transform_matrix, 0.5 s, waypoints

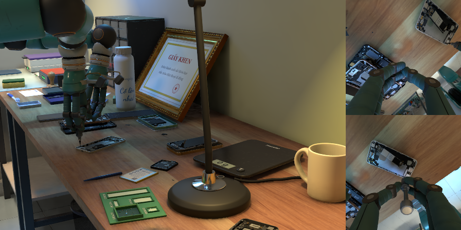R 481 -66 65, 0 -1 -100, -62 -78 0, 4, tips 0 -11 145, 12 10 146, -12 11 146. L 552 70 52, -28 -13 -95, -70 -65 29, 0, tips 0 5 145, 12 -3 147, -12 -5 146. Base. Camera 172 -1256 391, 43 87 -25, 90 -45 -2
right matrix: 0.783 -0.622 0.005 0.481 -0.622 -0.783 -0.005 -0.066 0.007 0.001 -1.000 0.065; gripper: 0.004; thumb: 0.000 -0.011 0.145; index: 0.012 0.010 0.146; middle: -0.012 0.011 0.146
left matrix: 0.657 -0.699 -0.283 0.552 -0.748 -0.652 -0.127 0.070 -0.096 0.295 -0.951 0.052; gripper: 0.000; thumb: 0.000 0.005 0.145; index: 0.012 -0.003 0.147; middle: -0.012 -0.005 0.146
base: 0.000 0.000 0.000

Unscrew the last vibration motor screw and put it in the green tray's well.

right matrix: 0.783 -0.622 0.004 0.481 -0.622 -0.783 -0.006 -0.066 0.006 0.002 -1.000 0.063; gripper: 0.000; thumb: 0.000 0.010 0.134; index: 0.012 -0.004 0.140; middle: -0.012 -0.008 0.137
left thumb: 0.000 0.003 0.144; index: 0.012 -0.001 0.146; middle: -0.012 -0.004 0.145
